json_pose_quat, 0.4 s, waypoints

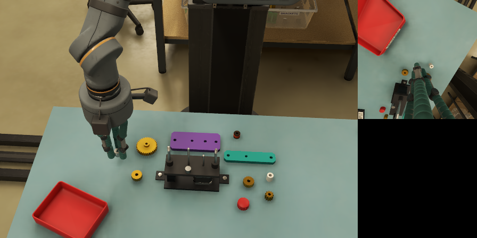R 575 -248 56, 0 0 -100, -50 -87 0, 15. Base. Camera 1155 -46 857, -65 -7 -76, -8 100 -2
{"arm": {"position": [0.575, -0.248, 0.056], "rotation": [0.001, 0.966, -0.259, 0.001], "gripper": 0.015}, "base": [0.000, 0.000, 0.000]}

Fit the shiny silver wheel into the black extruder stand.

{"arm": {"position": [0.582, -0.196, 0.130], "rotation": [-0.001, 0.967, -0.256, -0.004], "gripper": 0.010}}
